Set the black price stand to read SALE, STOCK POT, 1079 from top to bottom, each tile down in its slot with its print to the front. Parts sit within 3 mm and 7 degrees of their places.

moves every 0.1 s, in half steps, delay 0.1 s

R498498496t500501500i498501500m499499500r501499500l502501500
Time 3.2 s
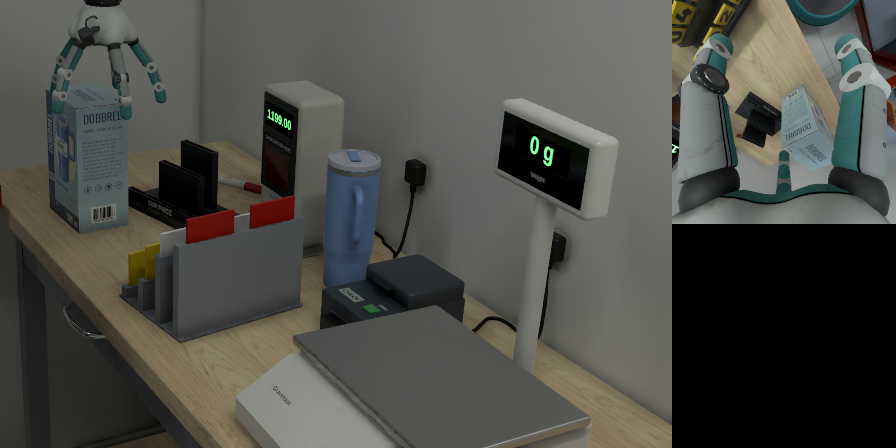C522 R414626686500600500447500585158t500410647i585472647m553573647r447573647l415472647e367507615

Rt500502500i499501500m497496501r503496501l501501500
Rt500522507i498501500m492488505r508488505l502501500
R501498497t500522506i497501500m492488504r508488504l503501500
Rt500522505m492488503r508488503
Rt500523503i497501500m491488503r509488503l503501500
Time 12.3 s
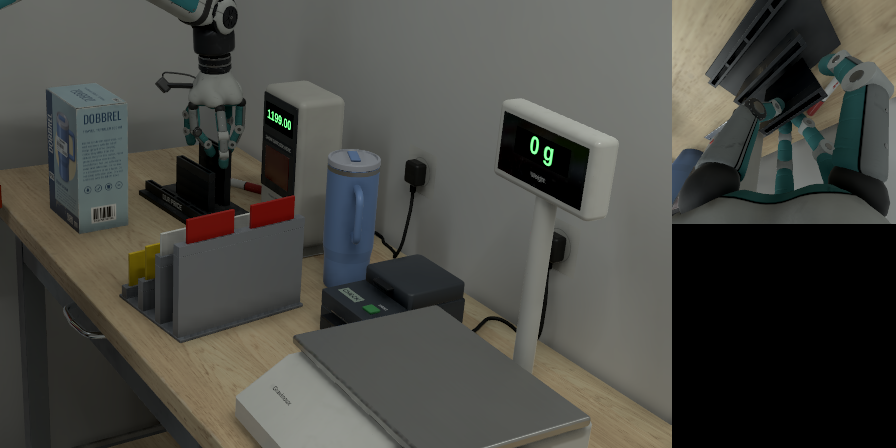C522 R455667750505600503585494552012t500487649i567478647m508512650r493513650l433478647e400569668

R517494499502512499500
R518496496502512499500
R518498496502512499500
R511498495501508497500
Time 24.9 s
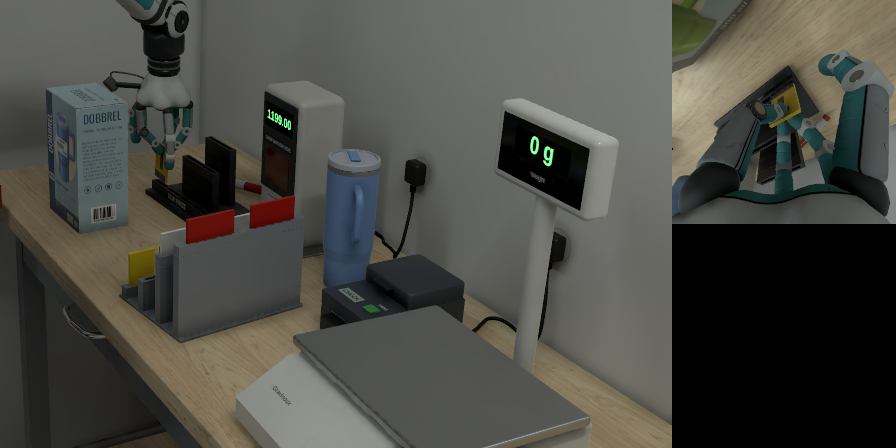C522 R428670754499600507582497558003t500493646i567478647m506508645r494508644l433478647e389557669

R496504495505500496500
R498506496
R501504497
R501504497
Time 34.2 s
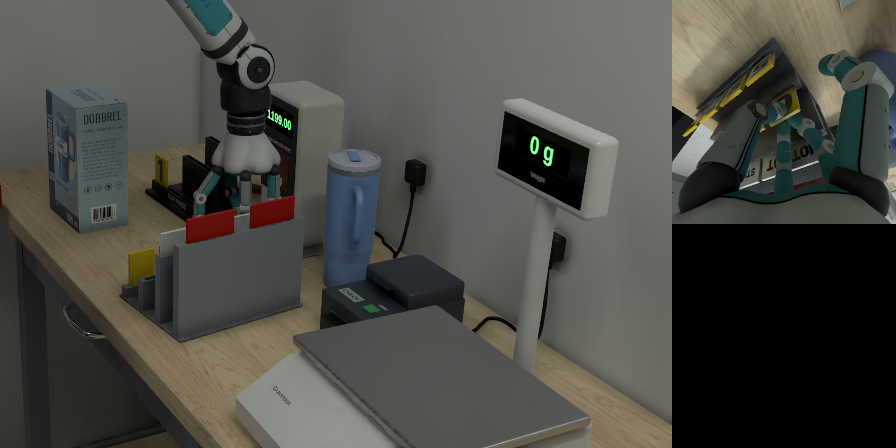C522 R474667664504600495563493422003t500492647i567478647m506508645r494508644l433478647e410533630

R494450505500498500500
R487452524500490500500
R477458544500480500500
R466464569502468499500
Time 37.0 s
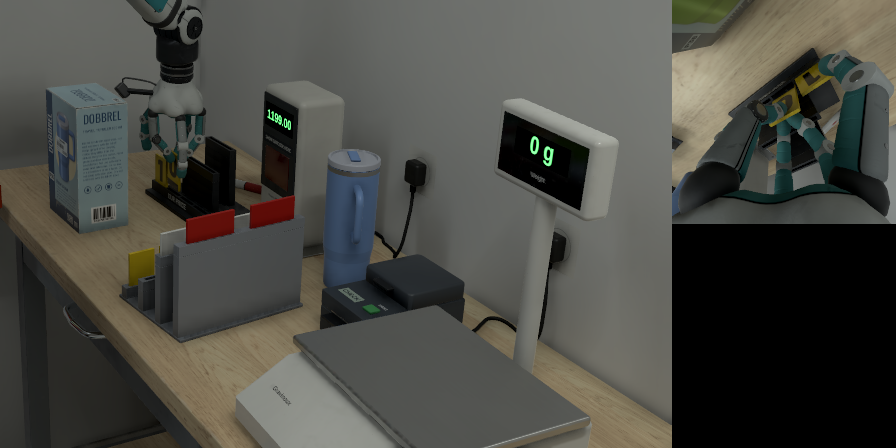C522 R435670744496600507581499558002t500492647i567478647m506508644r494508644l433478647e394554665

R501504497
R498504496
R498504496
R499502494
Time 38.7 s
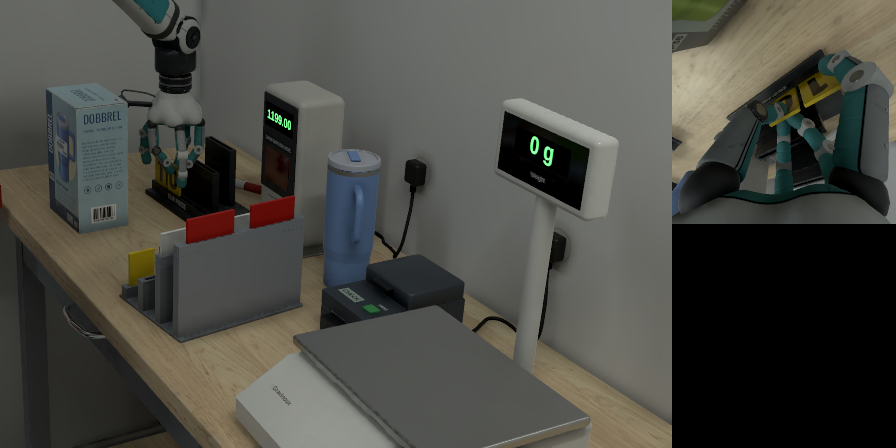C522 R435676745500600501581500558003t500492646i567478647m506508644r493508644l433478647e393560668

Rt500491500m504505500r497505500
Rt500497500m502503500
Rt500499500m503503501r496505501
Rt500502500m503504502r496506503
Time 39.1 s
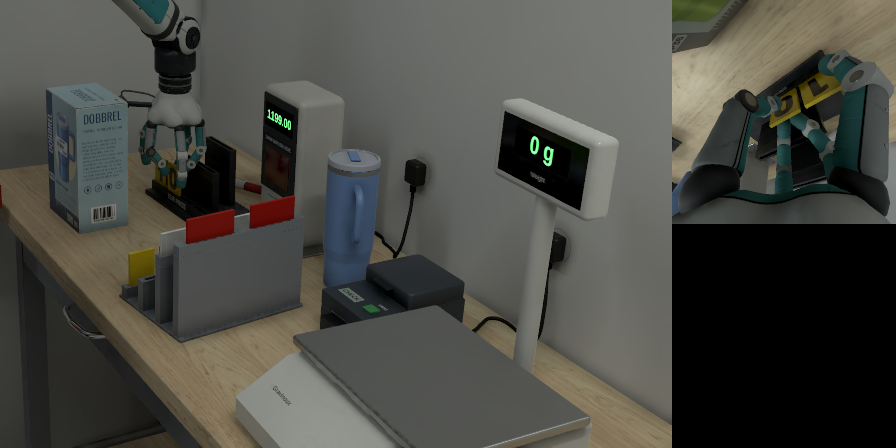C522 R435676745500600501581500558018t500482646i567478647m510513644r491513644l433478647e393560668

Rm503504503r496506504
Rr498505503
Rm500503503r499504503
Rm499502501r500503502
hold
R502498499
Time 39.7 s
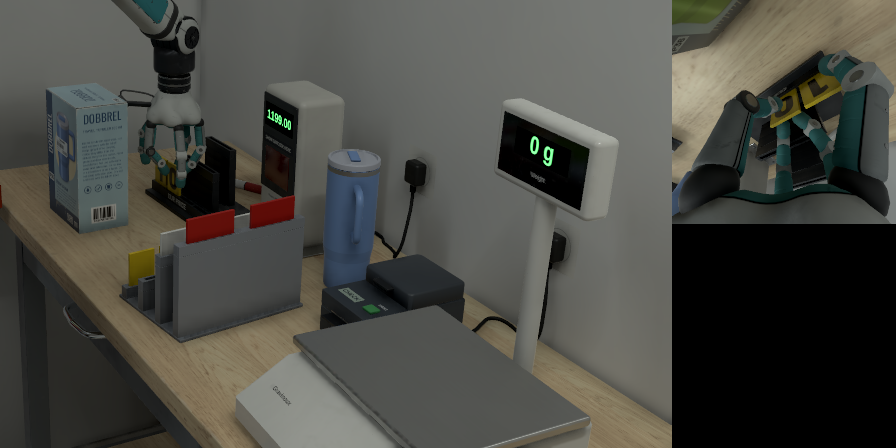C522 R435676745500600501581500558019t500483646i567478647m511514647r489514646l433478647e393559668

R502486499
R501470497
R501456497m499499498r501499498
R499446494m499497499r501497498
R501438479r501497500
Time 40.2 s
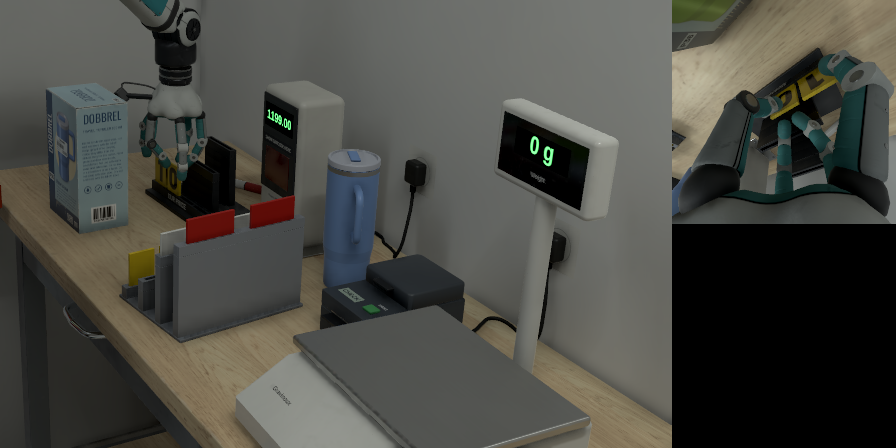C522 R435670745500600501581500558020t500483646i567478647m510515646r489515646l433478647e392555666

R504432463500502500500m500499501
R510438438500510500500m500499501r501499501
R514446418500520500500
R518458403499532498500
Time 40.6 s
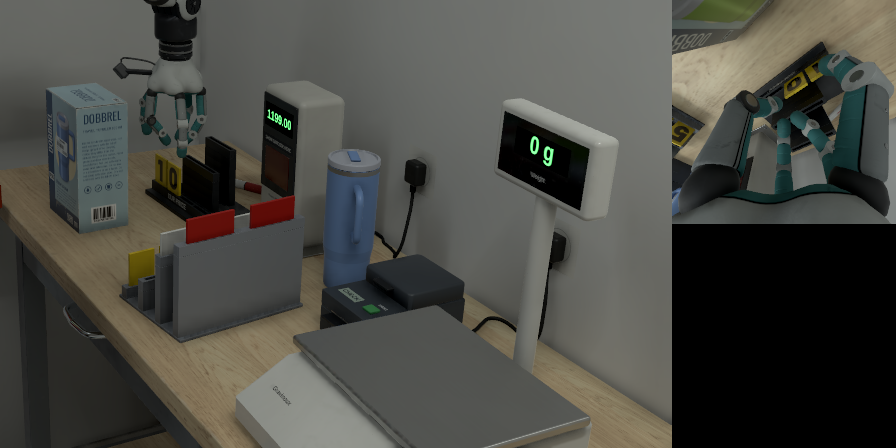C522 R436658738500600501583499556018t500483646i567478647m510514646r490514647l433478647e391545660

R518468397499542498500
R517476395499550498500
R518480394499554498500
R518484394499558498500
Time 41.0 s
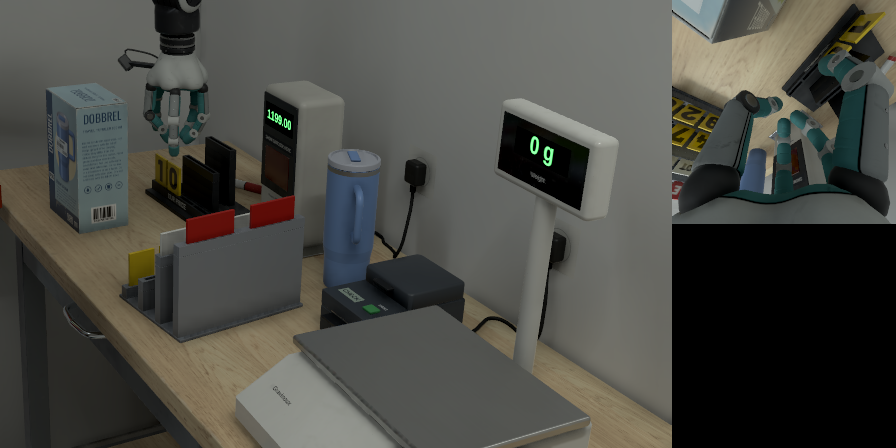C522 R440651717502600501595498530017t500483646i567478647m510513647r490513647l433478647e391530647

R518488392499562498500
R518492392498562496500
R518494394498562496500
R518496394498562496500
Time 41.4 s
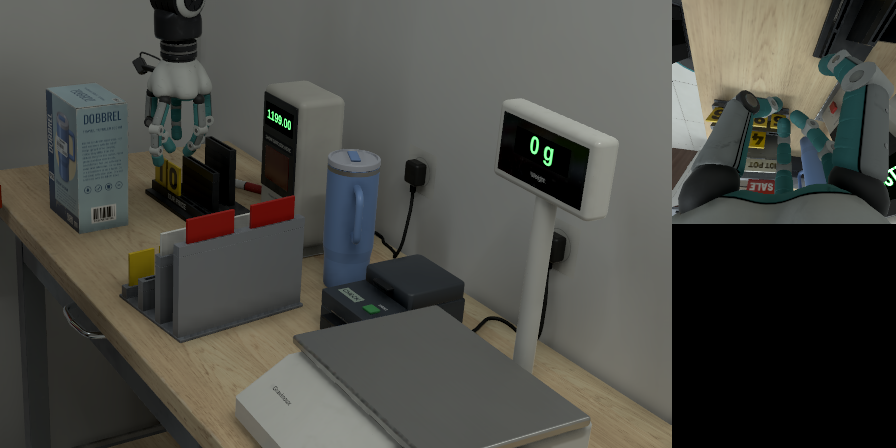C522 R445649692504600500598496480017t500483646i567478647m510513647r490513646l433478647e389520633

R518498392496560497500
R518502392497556499500
R518506394497552499500
R518508398497544499500
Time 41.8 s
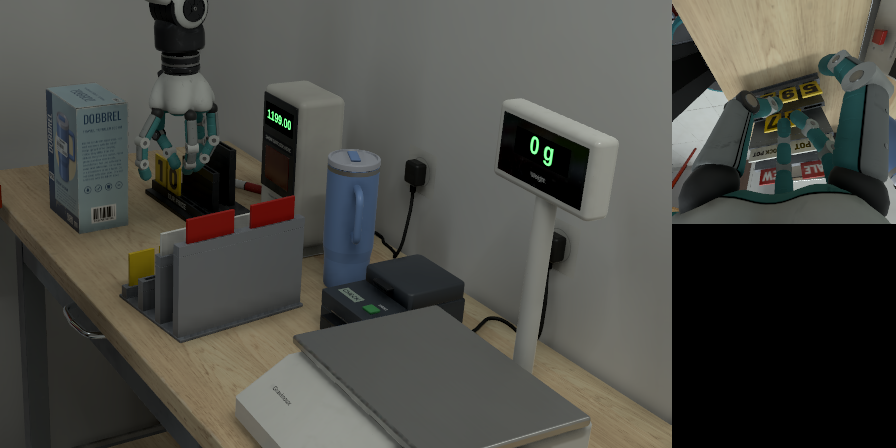C522 R448649672505600497583495444017t500483646i567478647m510513647r490513646l433478647e389517625

R517510406497536499500
R513514421499524498500
R510516438499514498500
R505520458
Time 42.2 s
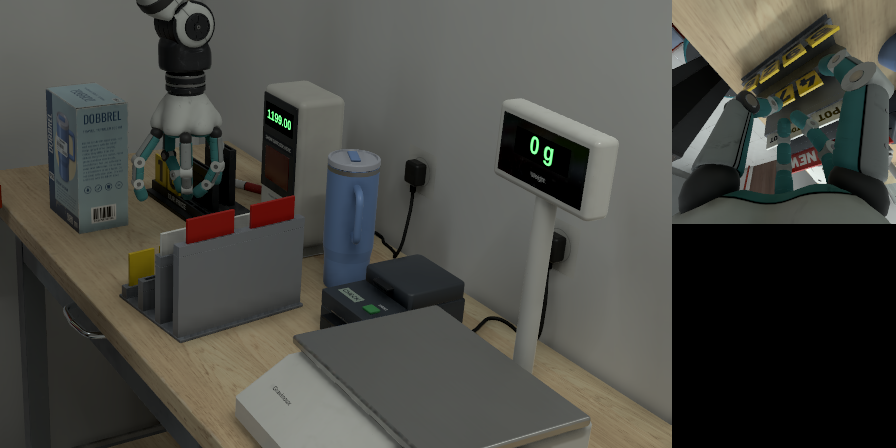C522 R452652651504600495564494423017t500483646i567478647m510513647r490513646l433478647e391515618

R504524476497502499500
R501516488
R499504494
hold
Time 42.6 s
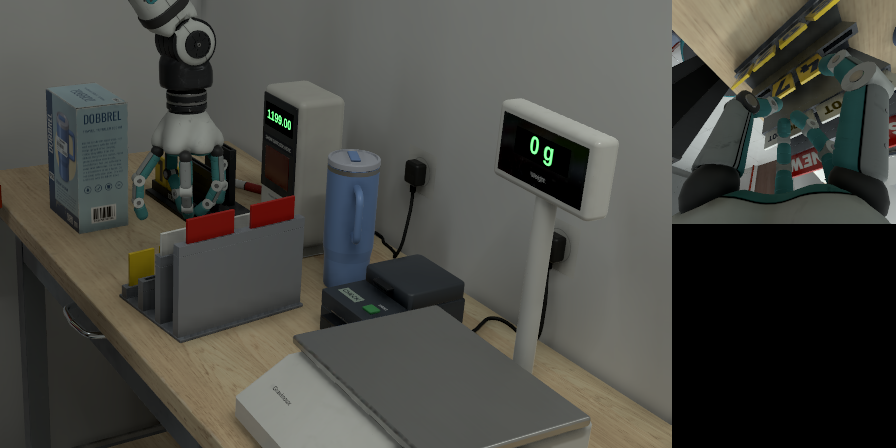C522 R454656647504600494563493422017t500483646i567478647m510513647r490513646l433478647e393516618

hold
R499512498502500499500
R500526500
R499534498
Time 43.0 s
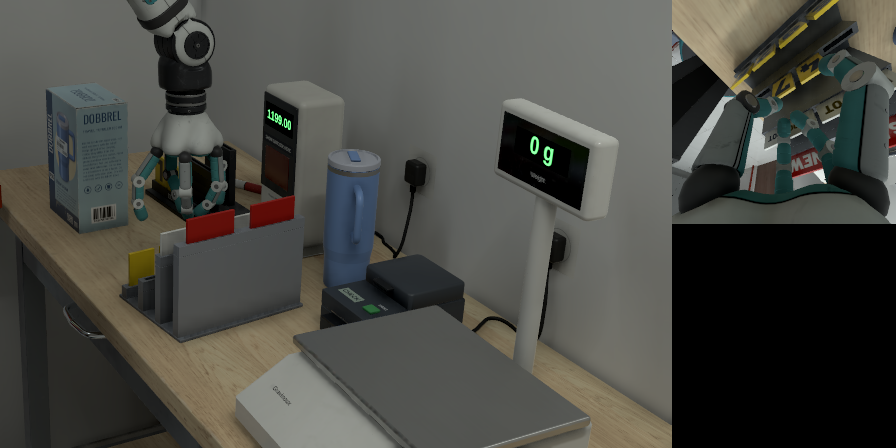C522 R453658646505600494563493422017t500483646i567478647m510513647r490513646l433478647e395517619

R501534497
R498532496
R499528498
R499524498
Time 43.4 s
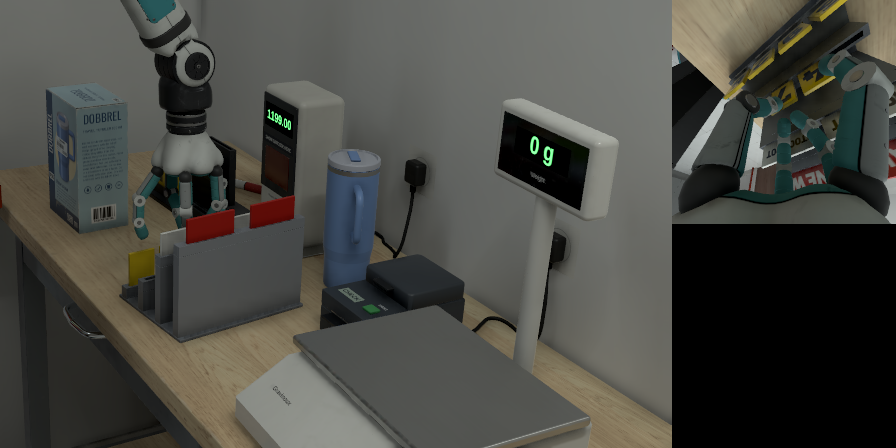C522 R453665646505600494563493422017t500483646i567478647m510513647r490513646l433478647e399521621

R499520498
R498512496502500499500
hold
hold
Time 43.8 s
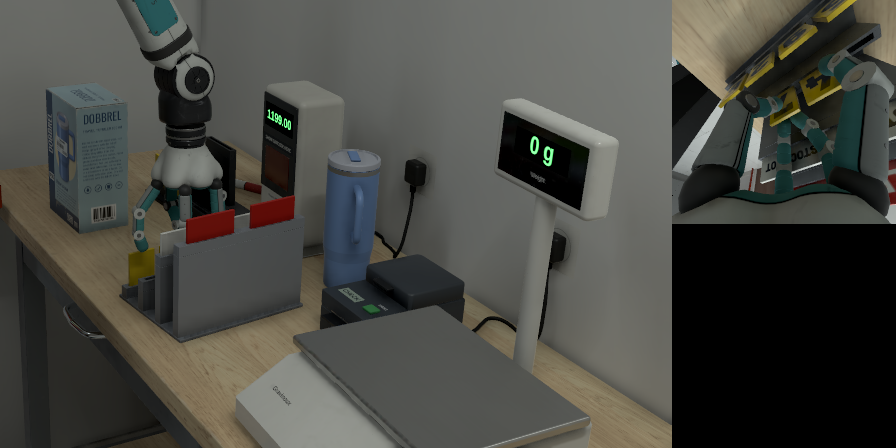C522 R453669646505600495563493422017t500483646i567478647m510513647r490513646l433478647e401522622

R499498498
Rt500508500m496495500r503495500
Rt500509500m493491495r506491495
Rt500509499m493490494r507491494
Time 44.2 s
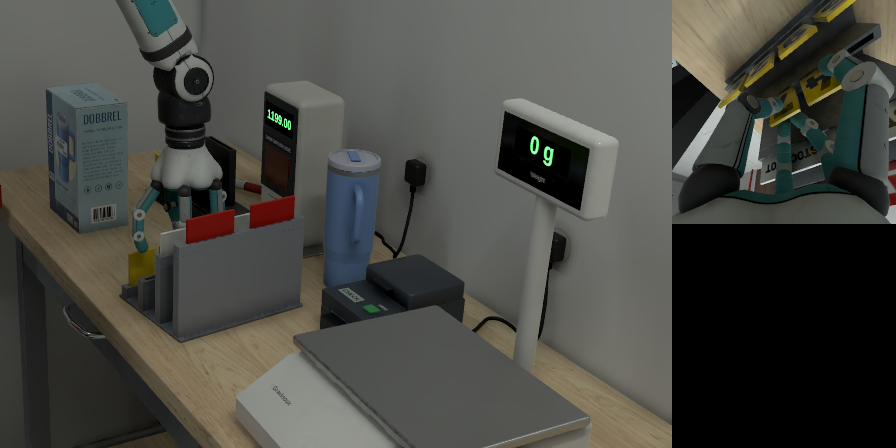C522 R453669647505600495563493422008t500489647i567478647m507510646r492510646l433478647e401522622

Rm493490493r508490493
Rt500508498m493491493r507492494
Rt500511496m492491493r507492494
Rt500515493m492492493r508492493
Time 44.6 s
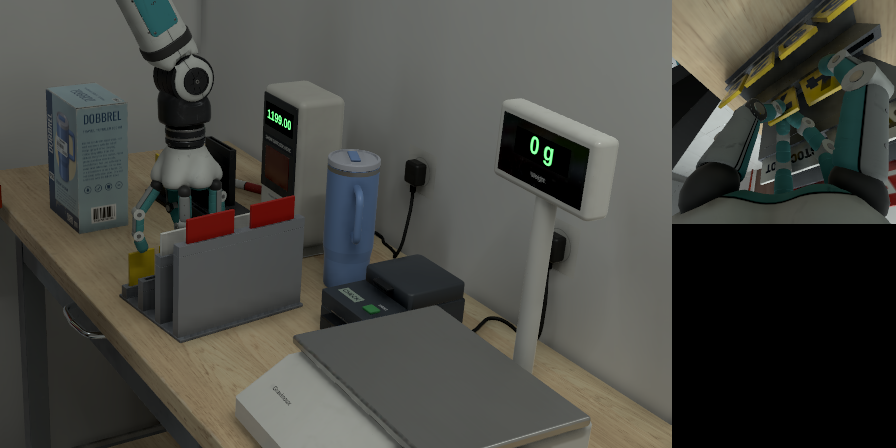C522 R453669647505600495563493422003t500490648i567478647m506507644r494507644l433478647e401522622

Rt500516490
Rt500517488
Rt500516488r508490492
Rt500516488
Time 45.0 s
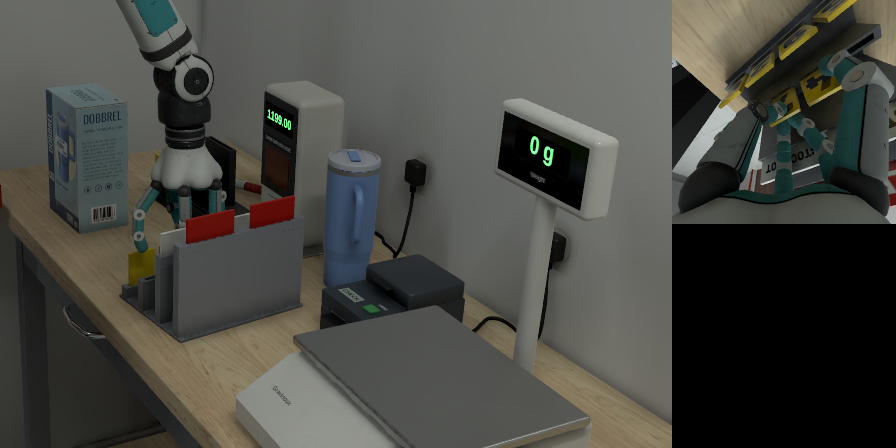C522 R453669647505600495563493422003t500492647i567478647m506508645r494508645l433478647e401522622

hold
hold
R499484498
R499468498
R496454502500498500500
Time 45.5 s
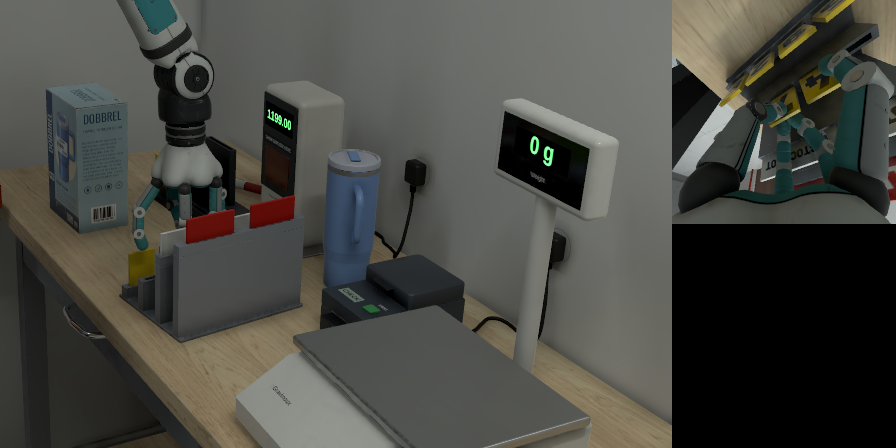C522 R454667647505600495563493422002t500492646i567478647m506508645r494508645l433478647e400521621

R493448508500494500500
R489440527500486500500
R482440551501478502500
R478448575503466501500
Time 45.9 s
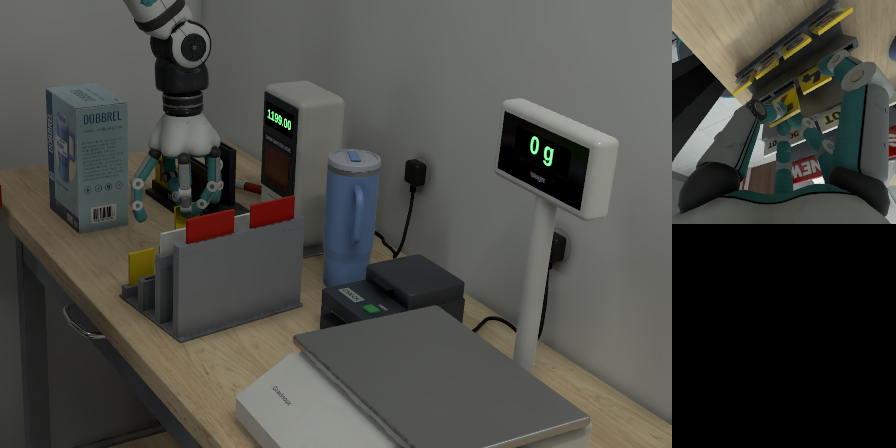C522 R451654653505600496570493429002t500492646i567478647m506508645r494508644l433478647e391515619

R478460590503456501500
R481472600503450501500
R482484602504446500500
R484492603504442500500
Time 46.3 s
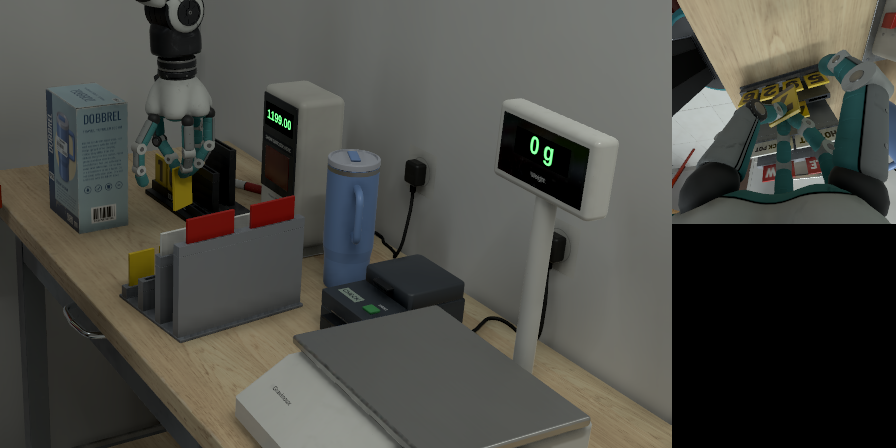C522 R447649671506600499588494453002t500492646i567478647m506508645r494508644l433478647e388515623

R487498603504440500500
R489504603504440503500
R491508602504440503500
R491514604505440502500
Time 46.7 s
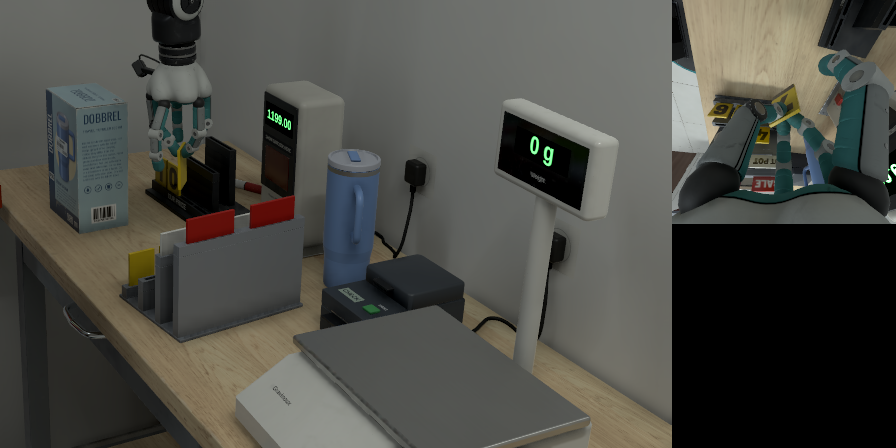C522 R444649697504600503600496501002t500492646i567478647m506508645r494508644l433478647e389522636

R493518603505442502500
R494524600504446503500
R495530597504450503500
R494538591503458501500
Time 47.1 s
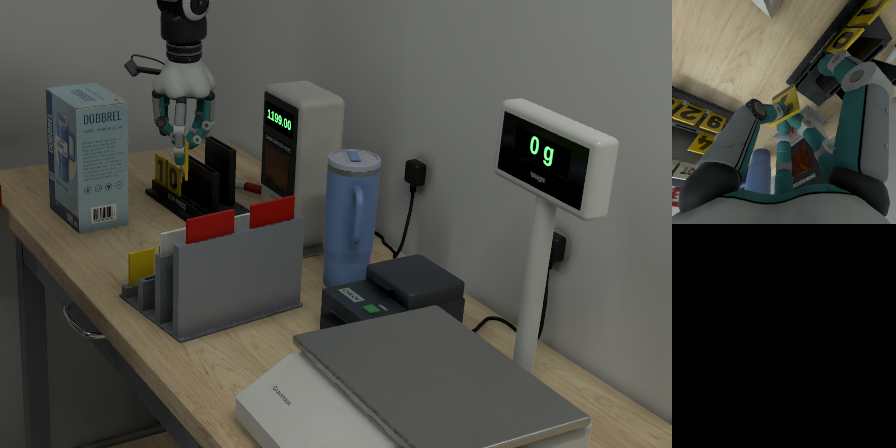C522 R443654716500600506593497536002t500492646i567478647m506508645r494508644l433478647e392530645

R498544580503464501500
R497546559503476501500
R499544536503486501500
R499540516
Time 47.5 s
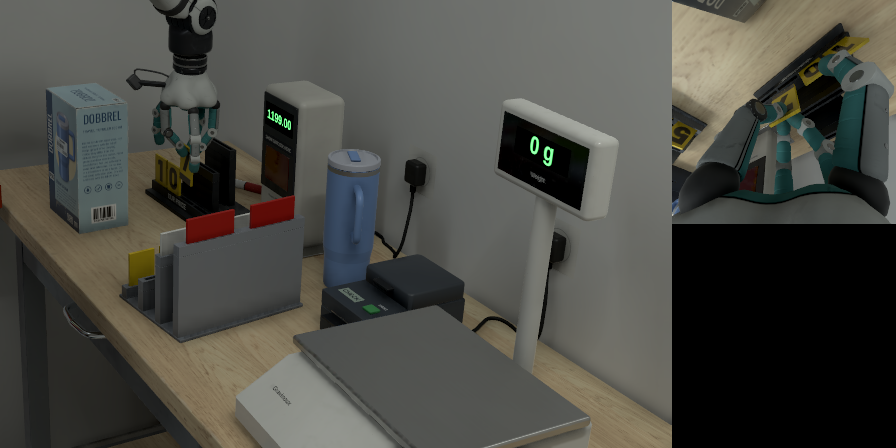C522 R443664732498600506582498557002t500492646i567478647m506508645r494508644l433478647e396543657

R500534504502498499500
R500520500
hold
hold
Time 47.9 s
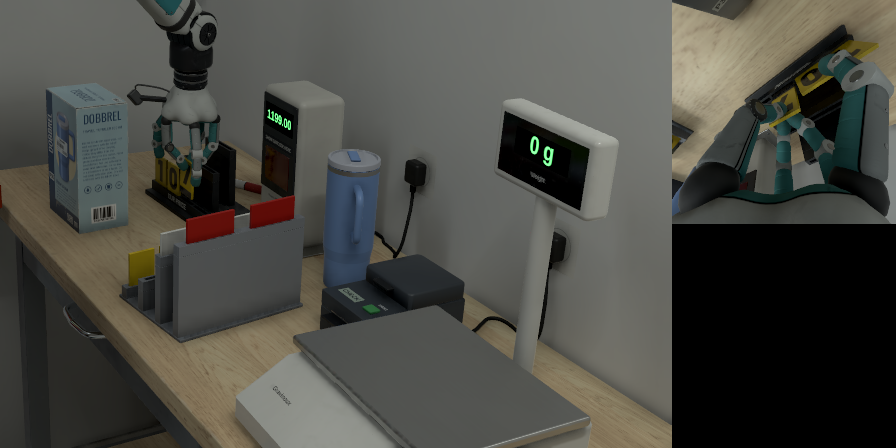C522 R443670734498600507581498558002t500492646i567478647m506508645r494508644l433478647e397549660

hold
R499500494
R499504494
R500506496
R498506496
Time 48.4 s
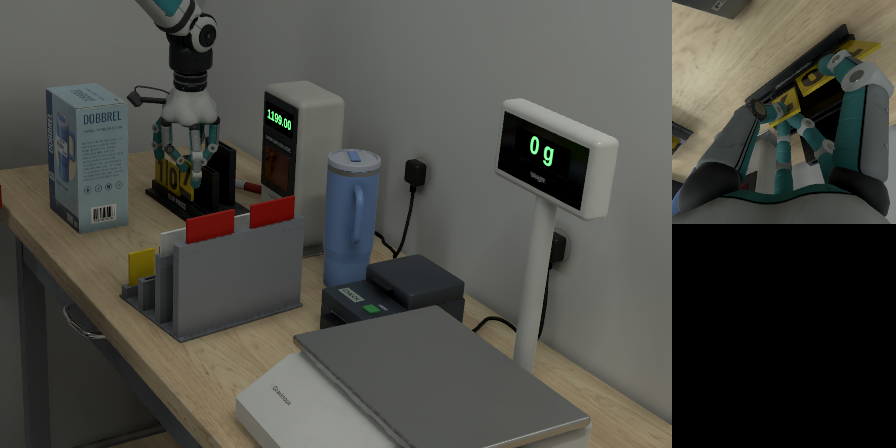C522 R443671734498600507581497558002t500492646i567478647m506508645r494508644l433478647e397549660

R498504496
R498504496
R502502495
R502500495
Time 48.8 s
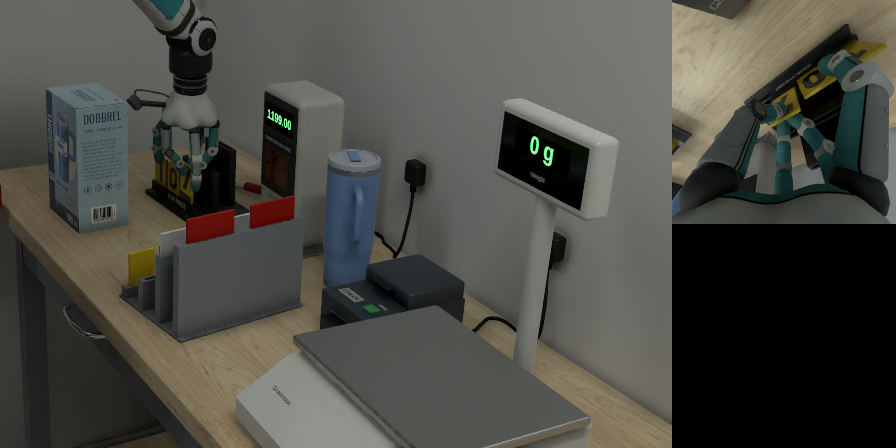C522 R443672734498600507581498558002t500492646i567478647m506508645r494508644l433478647e397550660

R500500496
R497504499496502497500
R496508502494502496500
R495512504493500494500
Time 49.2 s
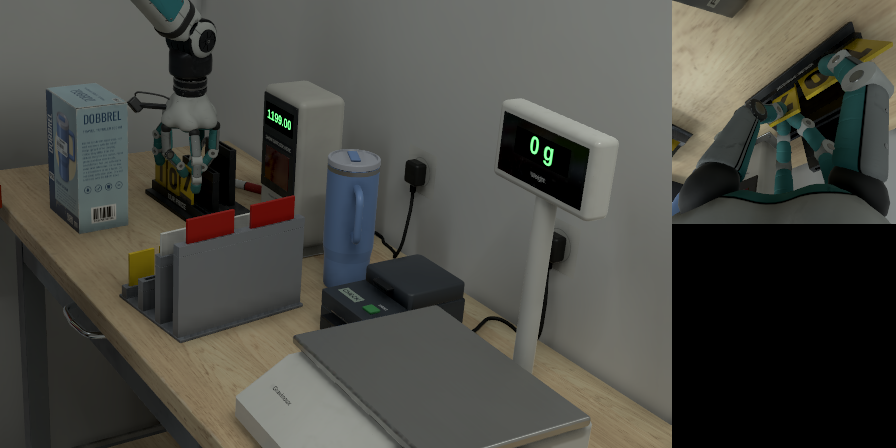C522 R443673734499600505582498557002t500492646i567478647m506508645r494508644l433478647e397551661

R496512502
R496512500496500497500
R499506498
hold
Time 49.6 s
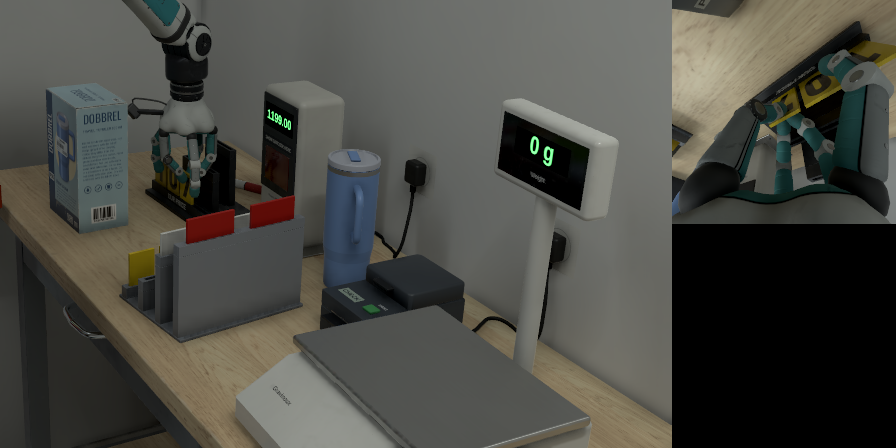C522 R442676735502600502582498558002t500492646i567478647m506508645r494508644l433478647e397554663

R498498496
hold
Rt500493500m503505500r497505500
Rt500492500
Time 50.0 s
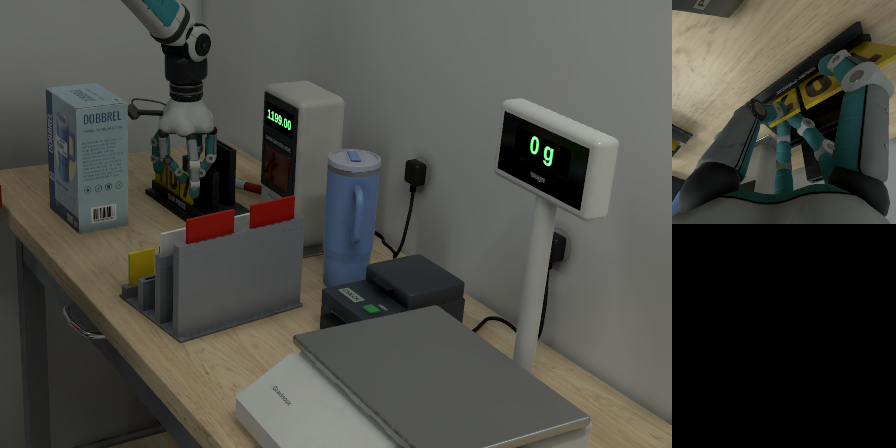C522 R442676734502600502582498558003t500491646i567478647m506508644r494508644l433478647e397554663

Rt500492499m503505500r497505500
Rt500493500m503505500r497505500
Rt500498501m502503502r498503502
Rm501501502r499501502
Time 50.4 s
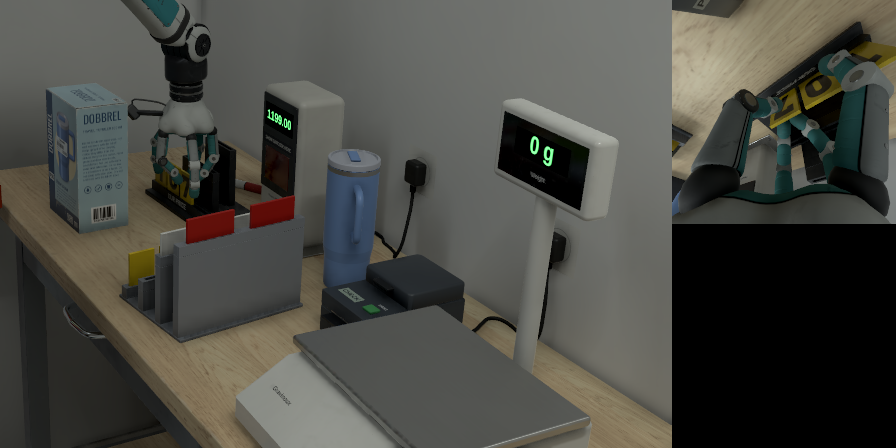C522 R442676735502600502582498558017t500483645i567478647m509513644r491513644l433478647e397554663

Rt500502501m499499501r501499501
Rm499498501r502497501
Rm500499501r501499501
Rm500500501r500500501
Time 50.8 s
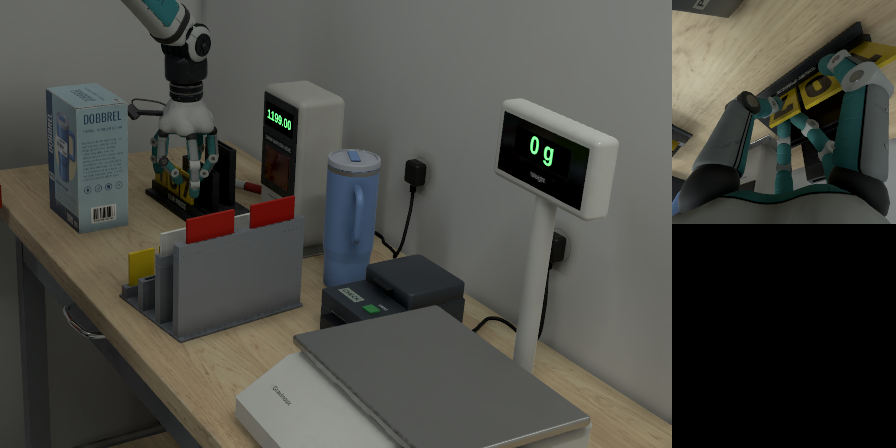C522 R442676735502600502582498558016t500484647i567478647m509513646r491512646l433478647e397554663

hold
hold
R499484498
R501468497
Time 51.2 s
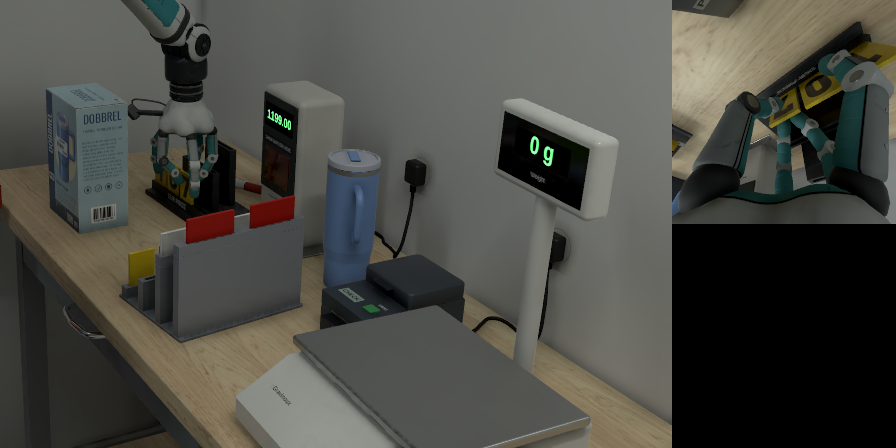C522 R442676735502600502582498558016t500484647i567478647m510513647r491513647l433478647e396553663

R500454496
R499450489500504500500
R504448471500514500500
R509448449500526500500
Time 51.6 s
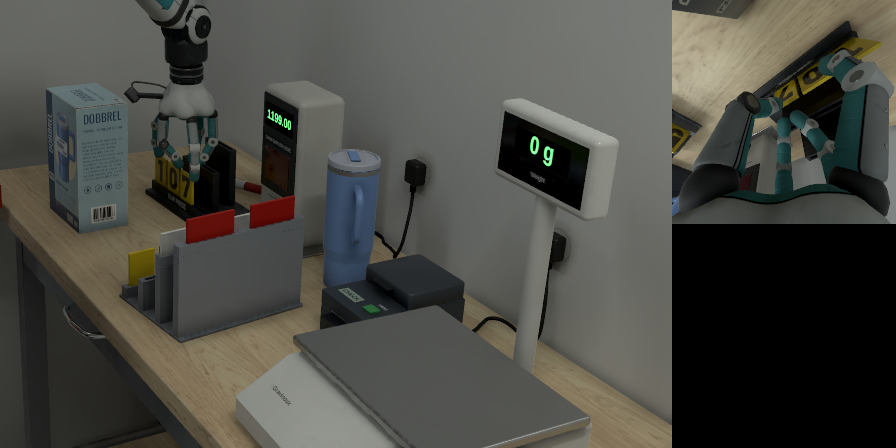C522 R443666732502600502584497554016t500484647i567478647m509513647r491513647l433478647e395546659

R514456422499544498500
R518464403499560498500
R518474394499570498500
R519482391501578497500
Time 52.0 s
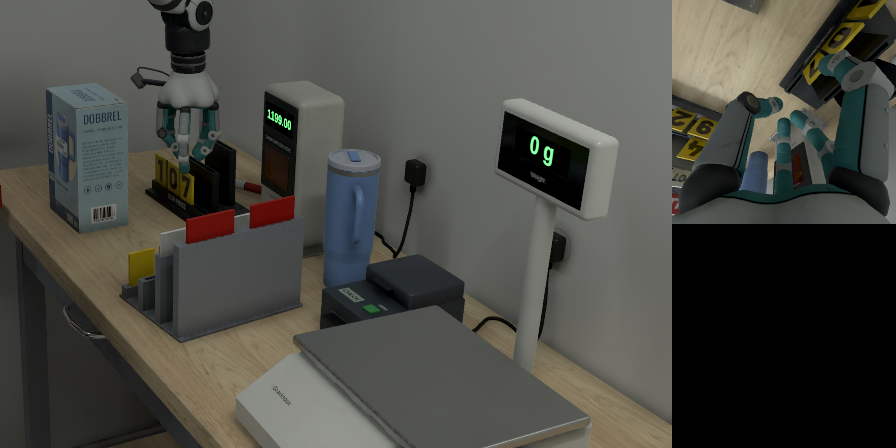C522 R446658714504600501599496516016t500484647i567478647m509513647r491513647l433478647e394534648

R519488391499582498500
R521492390499582498500
R521496390496580497500
R519500391496576497500
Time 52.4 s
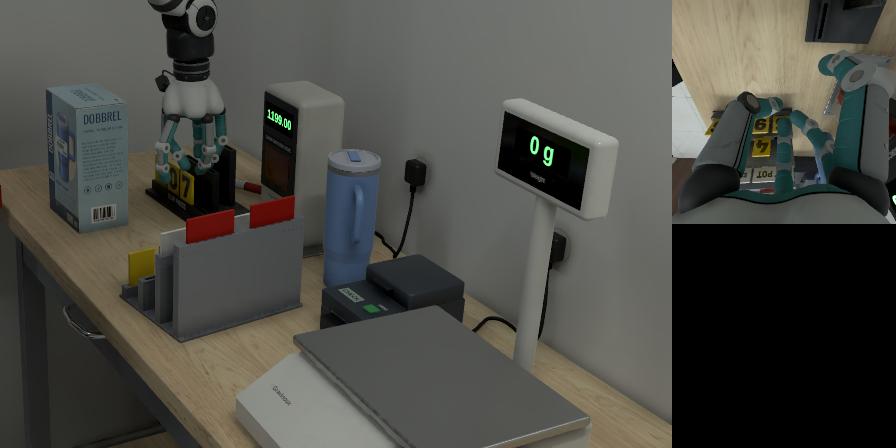C522 R450657694505600499593495464016t500484647i567478647m509513647r491513647l433478647e394527640

R518506394497566499500
R517510401499554498500
R514514418499538498500
R510516438497522499500
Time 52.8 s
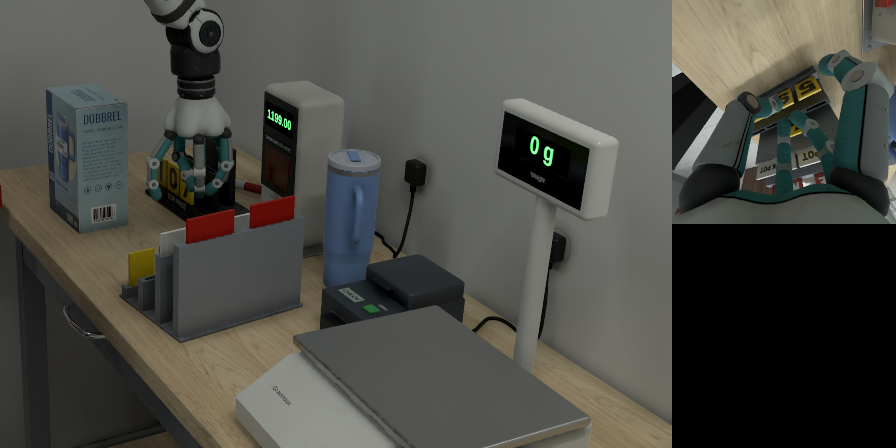C522 R454659672505600495568493427016t500484647i567478647m509513647r491513647l433478647e396523631

R507522459498510501500
R503526474
R502516486
R499504494
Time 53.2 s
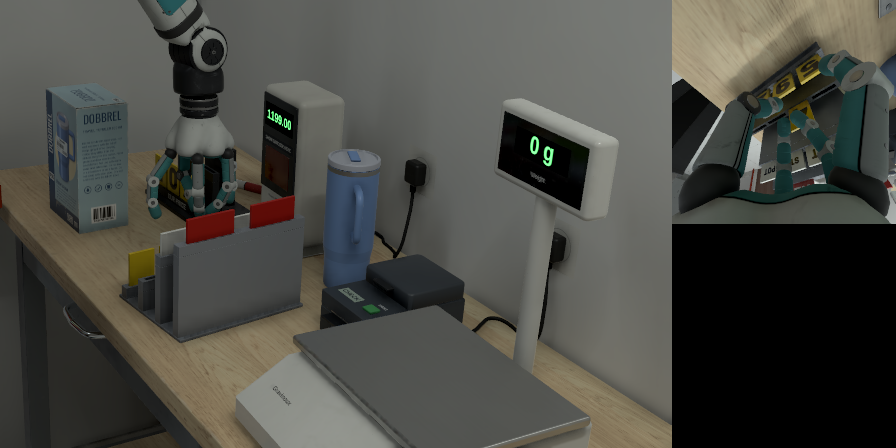C522 R456664665504600494562493422016t500484647i567478647m509513647r491513647l433478647e399524629

hold
hold
R499512498
R499526498
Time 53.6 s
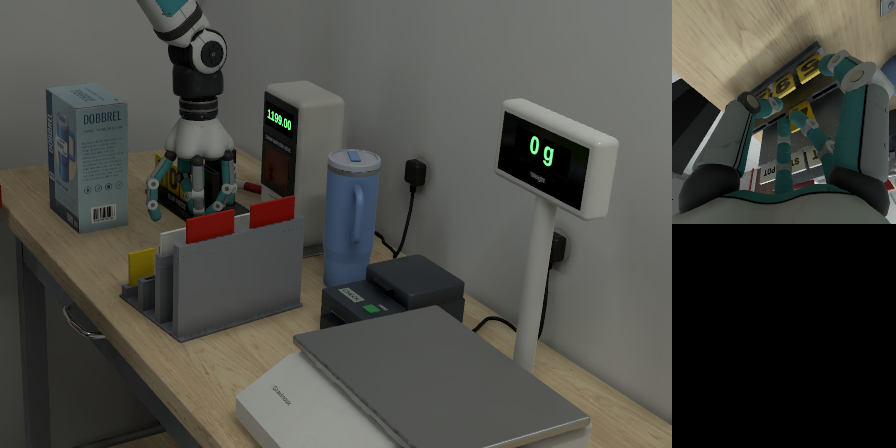C522 R456665665504600494563493422016t500484647i567478647m509513647r491513647l433478647e400524629

R500534500501498497500
R502536499
R498532496
R498526496
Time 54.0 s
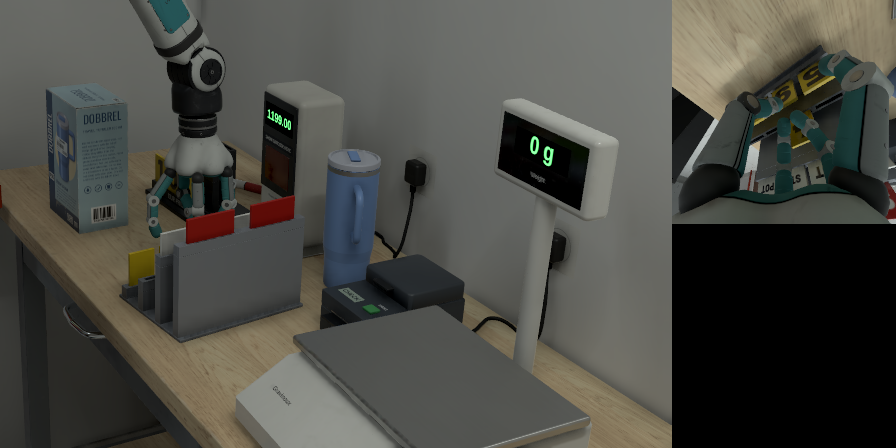C522 R456672665505600494563493423016t500484647i567478647m509513647r491513647l433478647e402527631

R499524498
R501522497
hold
R498502496
